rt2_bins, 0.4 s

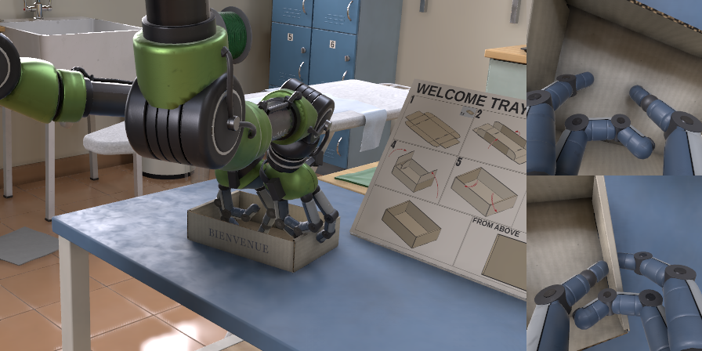R 524 -115 35, 29 -27 -92, -1 -96 28, 0, tips 0 -14 145, 12 7 139, -12 -23 94. L 528 23 19, 24 3 -97, 31 -95 5, 13, tips 0 26 147, 12 -30 148, -12 21 91. Base. Camera -460 -764 504, 76 58 -30, 62 -78 5

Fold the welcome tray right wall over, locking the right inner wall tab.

0 128 127 122 128 128 128 255 128 128 128 128 128 128 128 133 134 127 128 129 128 128 128 207 128 128 128 128 128 128 128 128 128 128 128 128
